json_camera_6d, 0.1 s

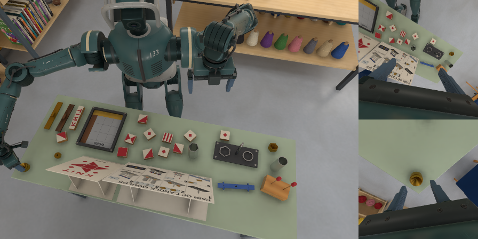R -764 214 1076, -9 55 83, 67 65 -35, 60. L 96 -99 725, 1 47 88, 100 -4 1, 110. Base. Camera 1890, -1 -47 -88
{"right": {"position": [-0.764, 0.214, 1.076], "rotation": [0.733, -0.528, 0.429, 0.675, 0.648, -0.354], "gripper": 0.060}, "left": {"position": [0.096, -0.099, 0.725], "rotation": [-0.044, -0.884, 0.466, 0.999, -0.044, 0.011], "gripper": 0.110}, "base": [0.000, 0.000, 0.000]}

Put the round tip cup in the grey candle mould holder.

{"right": {"position": [-0.767, 0.218, 1.087], "rotation": [0.733, -0.528, 0.430, 0.675, 0.647, -0.355], "gripper": 0.060}, "left": {"position": [0.096, -0.099, 0.725], "rotation": [-0.044, -0.884, 0.466, 0.999, -0.044, 0.011], "gripper": 0.110}, "base": [0.000, 0.000, 0.000]}
